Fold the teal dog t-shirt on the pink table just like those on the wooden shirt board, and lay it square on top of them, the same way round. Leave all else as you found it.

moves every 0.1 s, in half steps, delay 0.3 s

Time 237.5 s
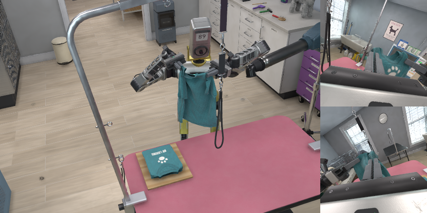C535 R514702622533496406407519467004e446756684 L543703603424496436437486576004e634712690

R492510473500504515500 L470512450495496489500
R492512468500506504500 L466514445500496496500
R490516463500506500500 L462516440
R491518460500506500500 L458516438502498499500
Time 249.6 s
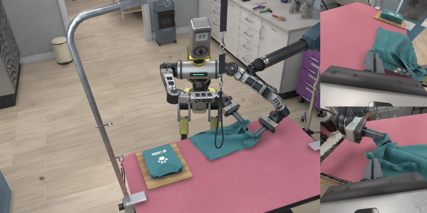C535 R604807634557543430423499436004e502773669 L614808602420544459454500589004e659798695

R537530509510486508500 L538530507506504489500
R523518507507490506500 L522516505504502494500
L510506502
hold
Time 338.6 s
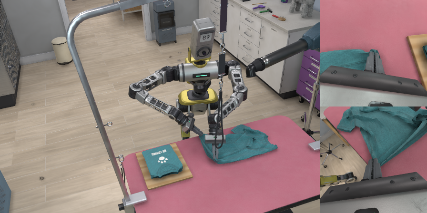C535 R541820626574564479473499404002e442763675 L553816569495577436400500507003e602770659

L499514531513492499500
L498510521
hold
hold
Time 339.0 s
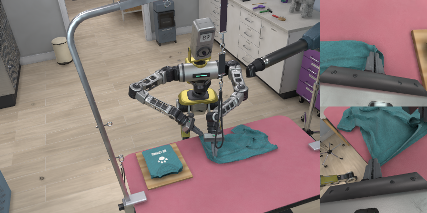C535 R541820627574564479473500404002e442763675 L553818575499582442400500501003e603769659

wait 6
L496504502
L492506502
L492508502
L494506501500500500510
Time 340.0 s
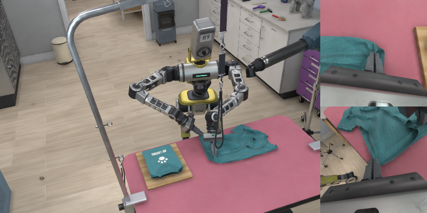C535 R541820627574564479473500404002e442763675 L553819577500583444400500499003e603769659

L496504500
L497500499500500500513
L497500499
L498498501502500499503
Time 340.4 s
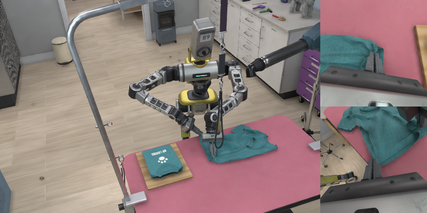C535 R541820627574564479473500404002e442763675 L551820578500583444400500499011e602770659

L502490505504498500500
L508478512504494500503
L516460521504492500500
L520446530507494501503
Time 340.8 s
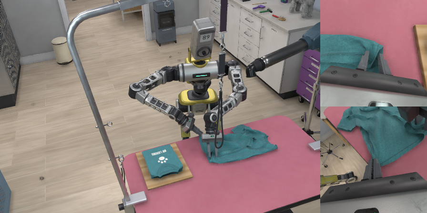C535 R541820627574564479473500404002e442763675 L551820577501583444400500499027e601770660

L526430539507494501500
L527428540506494499500
L519452527
L507484510
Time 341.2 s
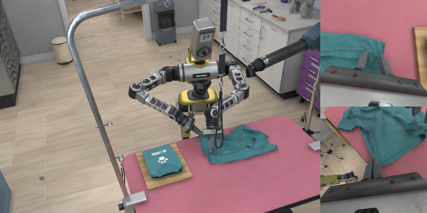C535 R541820627574564479473500404002e442763675 L553812582503585448400500495033e605765659

hold
hold
L526498523509510496500
L552494547519520494500
